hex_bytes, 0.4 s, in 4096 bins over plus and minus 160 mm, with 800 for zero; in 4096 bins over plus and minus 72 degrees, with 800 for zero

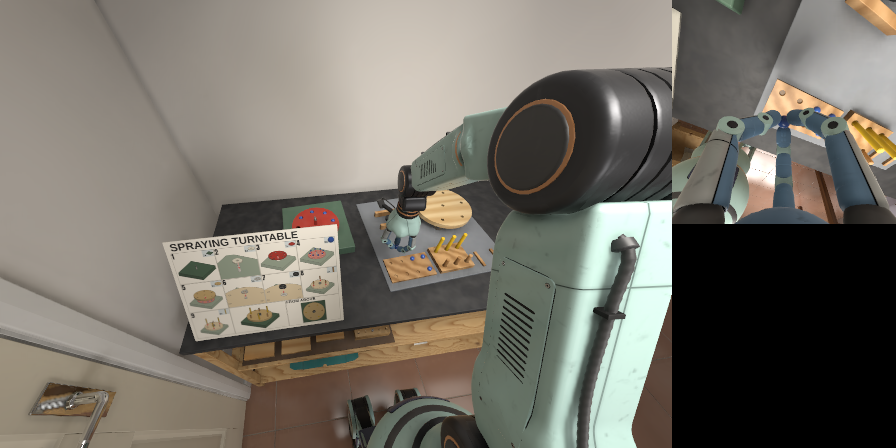R 191 570 423, 1 100 1, 99 -1 14, 10, tips 0 -13 146, 11 6 146, -13 7 146. Base. Camera 692, 0 74 67, 100 0 0

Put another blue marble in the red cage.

A4D3FB7F88047FF801FFF800800800800800800800800800800800800
